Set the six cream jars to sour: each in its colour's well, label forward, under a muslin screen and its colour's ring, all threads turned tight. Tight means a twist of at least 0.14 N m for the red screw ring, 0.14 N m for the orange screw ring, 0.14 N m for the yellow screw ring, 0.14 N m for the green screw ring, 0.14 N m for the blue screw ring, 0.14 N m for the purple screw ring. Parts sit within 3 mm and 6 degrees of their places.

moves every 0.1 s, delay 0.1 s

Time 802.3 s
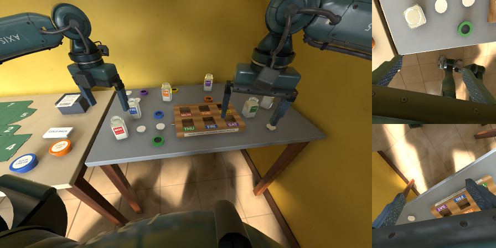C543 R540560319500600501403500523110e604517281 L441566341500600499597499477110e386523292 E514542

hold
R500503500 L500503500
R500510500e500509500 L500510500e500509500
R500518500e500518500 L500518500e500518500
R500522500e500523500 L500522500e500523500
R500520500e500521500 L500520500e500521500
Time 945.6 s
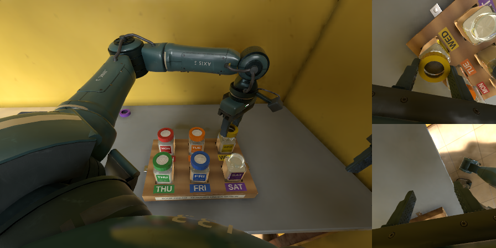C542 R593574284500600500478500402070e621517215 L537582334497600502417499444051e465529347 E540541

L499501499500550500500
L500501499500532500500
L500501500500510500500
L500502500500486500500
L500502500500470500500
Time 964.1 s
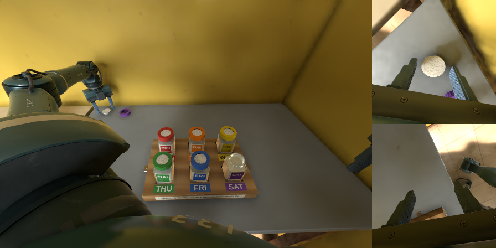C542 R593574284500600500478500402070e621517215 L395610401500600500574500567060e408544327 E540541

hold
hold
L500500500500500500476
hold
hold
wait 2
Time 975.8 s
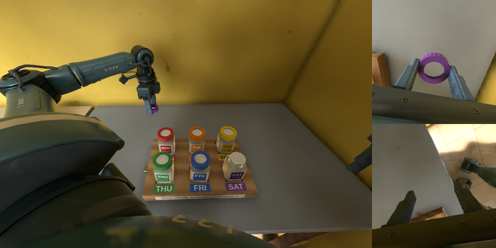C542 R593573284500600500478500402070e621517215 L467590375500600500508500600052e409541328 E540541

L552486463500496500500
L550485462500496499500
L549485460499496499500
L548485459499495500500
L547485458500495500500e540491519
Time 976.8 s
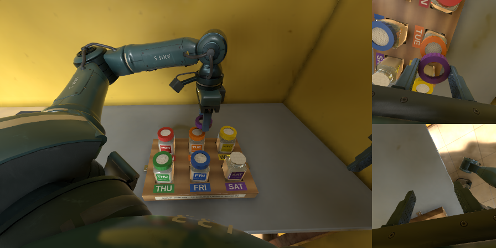C542 R593573284500600500478500402070e621517215 L518574333500600500493500600052e446533346 E540541

L537495454500496499500
L533502458499496500500
L524512469499496500500
L514519481500497500500
L506514491500498499500
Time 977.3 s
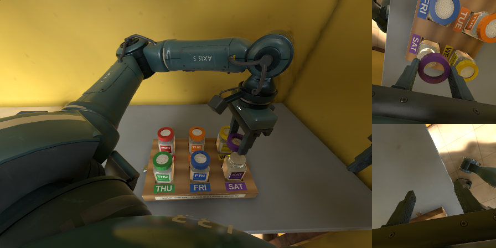C542 R593573284500600500478500402070e621517215 L536573311499600500485500599052e471530347 E540541

L502506497
hold
hold
L500508501500500501500
L500515501499500501500
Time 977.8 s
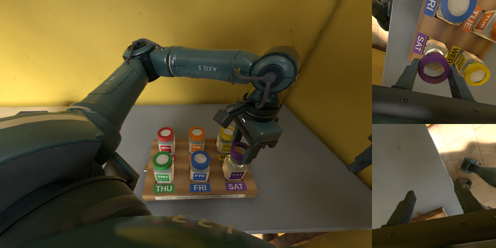C542 R593573284500600500478500402070e621517215 L537577308500600500484500599052e474531347 E540541

L500515501499500501500
L499509501500497500500
L499504500500481500500e498496500
L500502500500463500500
L501501500500453500500
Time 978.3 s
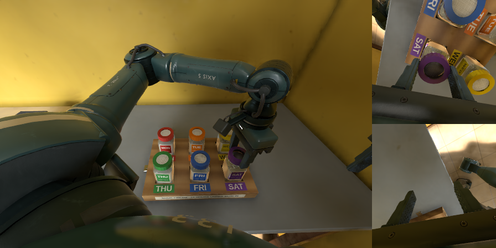C542 R593573284500600500478500402070e621517215 L537583309499600499473501596052e473534347 E540541

L500501500500452500500
L500501500500452500500
L500501500500452500500
L500501500500452500500
L499501500500452500500e498492499
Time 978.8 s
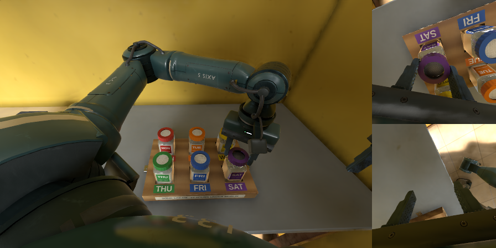C542 R593574284500600500478500402070e621517215 L537583309499600499409500542052e473532347 E540541

L500501500500452500500
L500501500500451500500
L500502500500452500500
L500502500500455500500
L500501500500471500500
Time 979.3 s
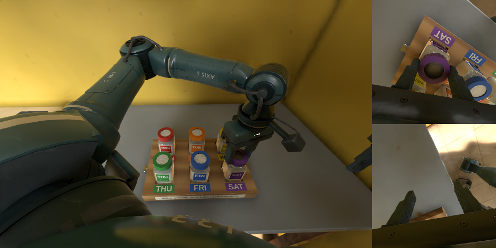C542 R593574284500600500478500402070e621517215 L537584309500600499409499458052e472529347 E540541

hold
hold
hold
L500501500
L500503500500503500500
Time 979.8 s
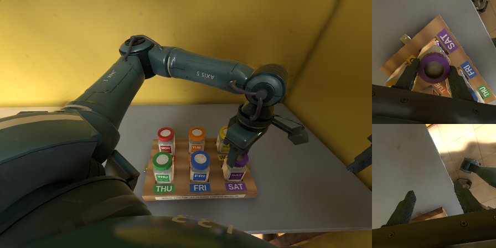C542 R593574284500600500478500402070e621517215 L537584309500600499423499436052e472529347 E540541

L500502500500522500500
L500502500500544500500
L500502500500555500500
L499502500500557500500
L499502500500558500500e501503500
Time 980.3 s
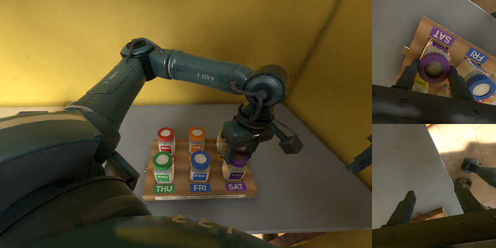C542 R593574284500600500478500402070e621517215 L537585309500600498402500481052e472531347 E540541

L499502500500558500500
L499502500500558500500
L499502500500558501500
L499502500500557501500
L499502500500557500500
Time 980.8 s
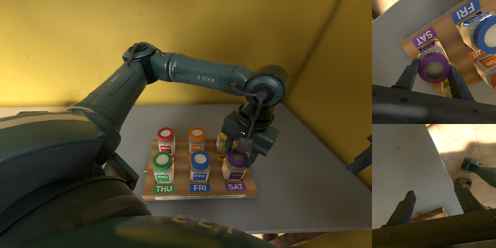C542 R593574284500600500478500402070e621517215 L537585309499600499434501575052e473533347 E540541

L499502500500558500500
L499502500500558501500
L499502500500558501500e501502500
L499502500500557501500
L499502501500557500500
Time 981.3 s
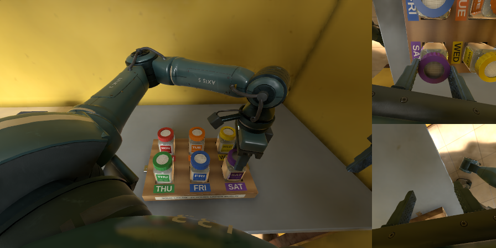C542 R593574284500600500478500402070e621517215 L537585309499600499530501595052e474535347 E540541

L499502501500557500500
L499502501500558501500
L499502501501558501500
L499502501501558501500e501503500
L499502501500557500500
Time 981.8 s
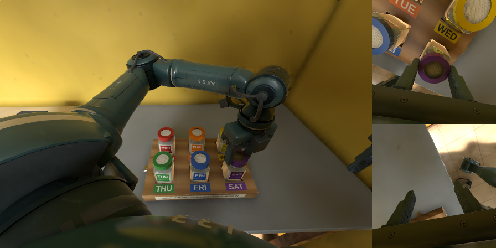C542 R593573284500600500478500402070e621517215 L537585309500600500597500524052e474538347 E540541

L499502501500557501500
L500502500500558501500
L500502500500558501500e501502500
L499502501500557500500
L499502501500557500500
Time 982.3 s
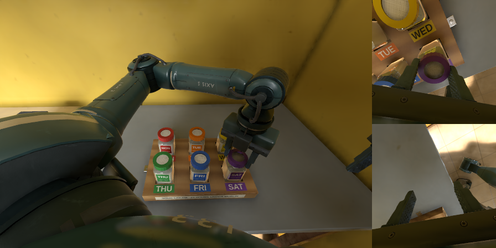C542 R593574284500600500478500402070e621518215 L537586309500600500571500429052e474540348 E540541

L500502500500557501500
L500502500501557501500
L500502500501553501500
L500502500500535500500
hold
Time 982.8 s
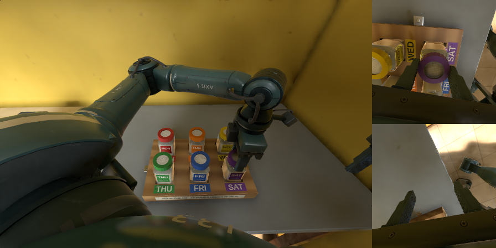C542 R593574284500600500478500402070e621518215 L537586309501600499478500402052e474542348 E540541

L500502500
hold
L500502500500500500513
hold
hold
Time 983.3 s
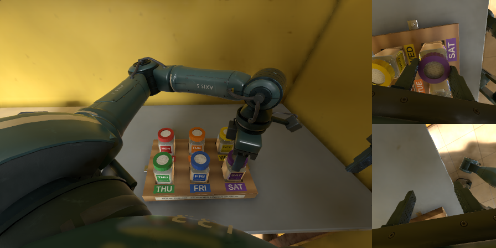C542 R593574284500600500478500402070e621518215 L537586309500600499467499406058e473542348 E540541

hold
L500500500501497500500
Re499500500 L500500500500478500500e500495500
L500500500500458500500
L500499501500448500500
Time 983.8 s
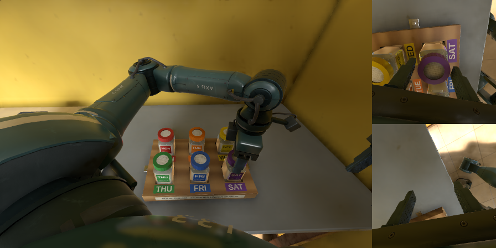C542 R593574284500600500478500402070e621517215 L537586309501600499478500402065e473541348 E540541

L500499500500447500500
L500500500500446500500
L500500500500446500500
L500500500500446500500
L500500500500446500500e500495500
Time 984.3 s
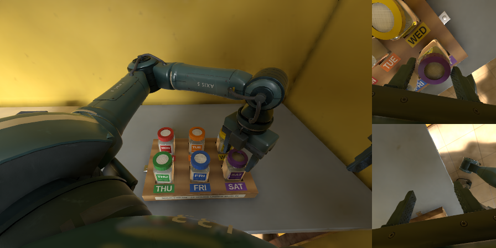C542 R593573284500600500478500402070e621517215 L537586309500600500568500426065e474540347 E540541

L500500500500446500500
L500500500500446499500
L500501500500446499500
L500500500500446500500e499494500
L500500500500447500500
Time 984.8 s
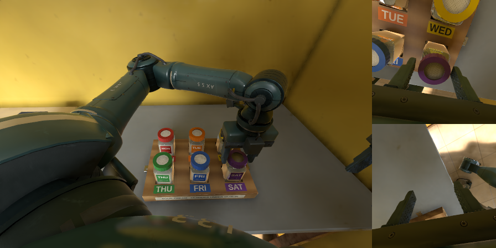C542 R593574284500600500478500402070e621517215 L537586309500600500599500515065e474539347 E540541

L500500500500446500500
L499500500500446500500
L500500500500446500500
L500500500500446500500
L500500500500446500500
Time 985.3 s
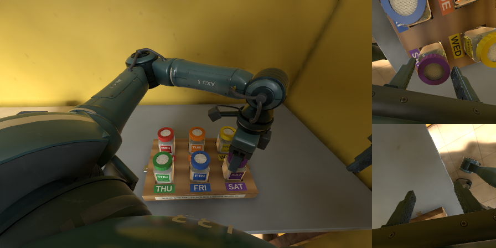C542 R593573284500600500478500402070e621517215 L537586309499600500543501590065e474536347 E540541

L500500500500446500500e498493500
L500500500500446500500
L500500500501446500500
L500500500500447500500
L500500500500447500500
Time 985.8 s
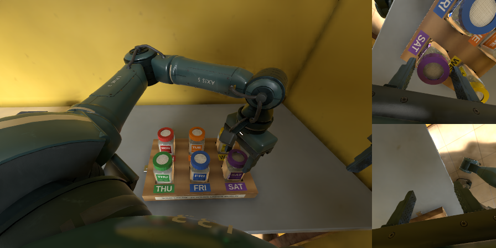C542 R593574284500600500478500402070e621517215 L537586309499600499449500586065e473534347 E540541

L500500500500450500460
L500500500500468500460
L500500500500487500460
L500500500500498500460
L500500500500504500490
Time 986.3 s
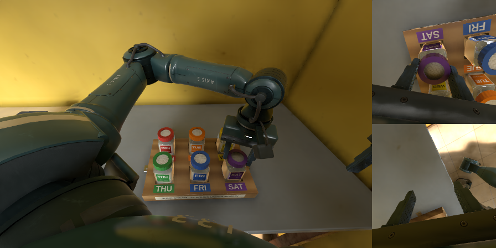C542 R593574284500600500478500402070e621517215 L537586309499600498406500535052e473533347 E540541

L500500500500523500490
L500500500500544500490
L500500500500555500500e501501500
L500500500500556500500
L500500500500557500500
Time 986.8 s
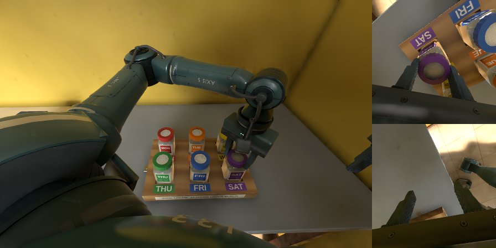C542 R593574284500600500478500402070e621517215 L537586309499600499436500577052e473534347 E540541

L500500500500557500500
L499500500500557500500
L499500500500556500500
L500500500500556500500
L500500500500557501500
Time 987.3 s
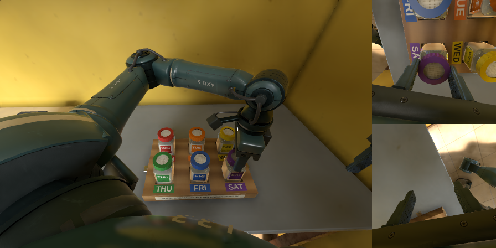C542 R593574284500600500478500402070e621517215 L537586309499600500533500594052e473537347 E540541

L500500500500557501500e501501500
L499500500500557501500
L499500500500557501500
L499500500500557501500
L499500500500556501500
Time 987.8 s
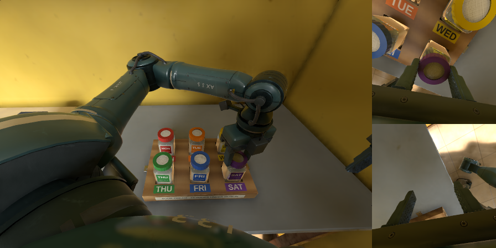C542 R593574284500600500478500402070e621517215 L537587309500600501598500520052e474539347 E540541

L499500500500556501500
L500500500500557501500
L500500500500557501500e500500500
L500500500500557501500
L499500501501552501500
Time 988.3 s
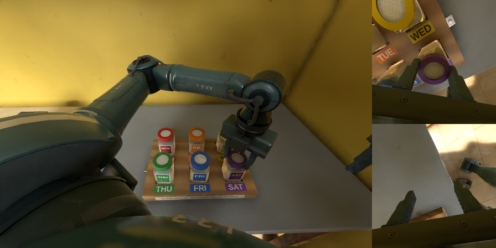C542 R593574284500600500478500402070e621517215 L538587309501600500568499427052e473540348 E540541

L499500501501534501500
hold
L499500501501502501500
L499500501501500501500
L499500501501502501500
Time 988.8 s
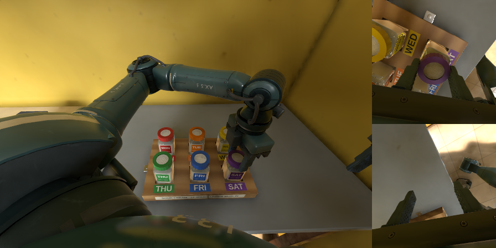C542 R593573284500600500478500402070e621517215 L538586308501600499524499403052e473541348 E540541

L499500501501513501500
L499500501501524501500
L499500501501520500500
hold
hold
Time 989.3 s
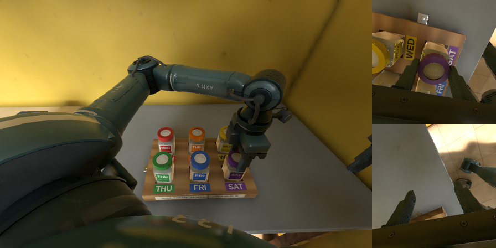C542 R593574284500600500478500402070e621517215 L537586309501600499502499400052e473541348 E540541

hold
L499500501500502501518
hold
hold
hold
hold
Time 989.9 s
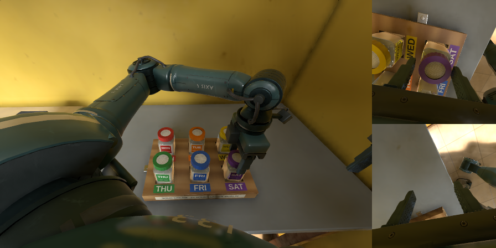C542 R593573284500600500478500402070e621517215 L537587309500600499501499400070e473541348 E540541

hold
L498491499
L495476497501500500500
L491462495
L486454493e495471498
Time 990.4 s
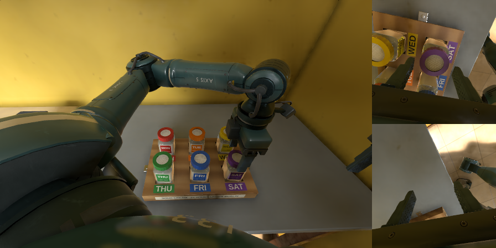C542 R593574284500600500478500402070e621517215 L536580308500600500500500400070e473539347 E540541

L484455493e489463497
L486462493e489466496
L491475495
L496489498
L499497500
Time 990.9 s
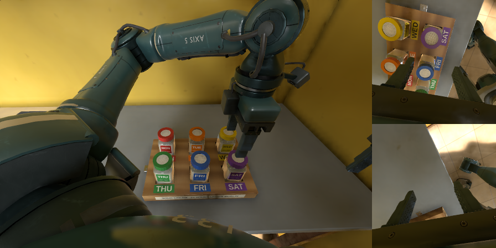C542 R593574284500600500478500402070e621517215 L530561305500600500500500400070e469524346 E540541

hold
hold
hold
hold
hold
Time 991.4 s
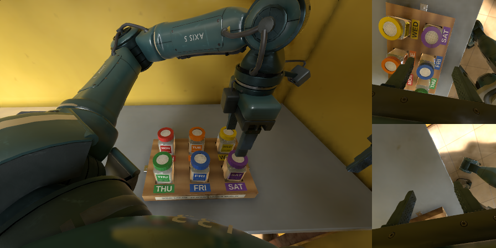C542 R593574284500600500478500402070e621517215 L529561305500600500500500400070e469524346 E540541

hold
hold
hold
hold
hold
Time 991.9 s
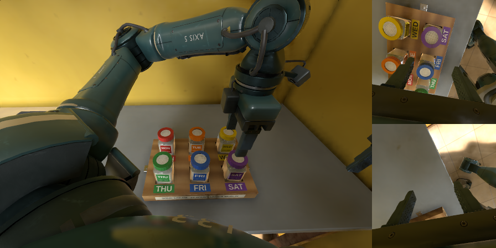C542 R593574284500600500478500402070e621517215 L529561305500600500500500400070e469524346 E540541

done
